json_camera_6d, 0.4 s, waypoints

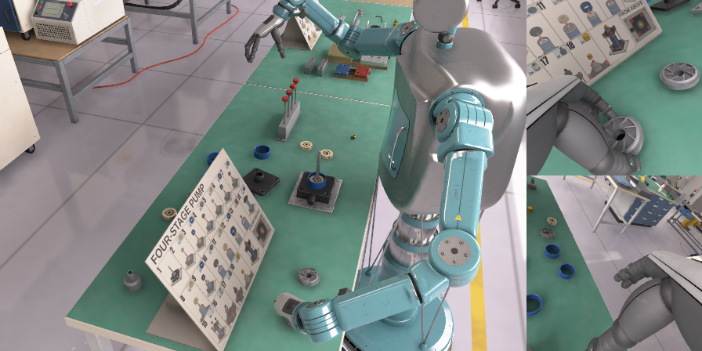R 12 -405 1613, 3 86 50, -95 18 -24, 96, tips 15 -12 123, 21 106 124, 4 106 125. L 81 340 1136, 22 55 81, 80 37 -47, 36, tips 15 -11 125, 14 -80 125, 6 -44 74. Base. Camera 1783, 0 -79 -62
{"right": {"position": [0.012, -0.405, 1.613], "rotation": [0.298, 0.472, -0.830, -0.954, 0.177, -0.242], "gripper": 0.096, "thumb": [0.015, -0.012, 0.123], "index": [0.021, 0.106, 0.124], "middle": [0.004, 0.106, 0.125]}, "left": {"position": [0.081, 0.340, 1.136], "rotation": [0.558, -0.748, 0.358, 0.800, 0.372, -0.470], "gripper": 0.036, "thumb": [0.015, -0.011, 0.125], "index": [0.014, -0.080, 0.125], "middle": [0.006, -0.044, 0.074]}, "base": [0.000, 0.000, 0.000]}

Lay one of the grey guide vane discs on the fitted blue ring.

{"right": {"position": [0.012, -0.405, 1.613], "rotation": [0.298, 0.472, -0.830, -0.954, 0.177, -0.242], "gripper": 0.096, "thumb": [0.015, -0.012, 0.123], "index": [0.021, 0.106, 0.124], "middle": [0.004, 0.106, 0.125]}, "left": {"position": [0.082, 0.339, 1.135], "rotation": [0.558, -0.748, 0.358, 0.800, 0.372, -0.471], "gripper": 0.019, "thumb": [0.016, -0.029, 0.122], "index": [0.017, -0.062, 0.123], "middle": [0.006, -0.044, 0.069]}, "base": [0.000, 0.000, 0.000]}
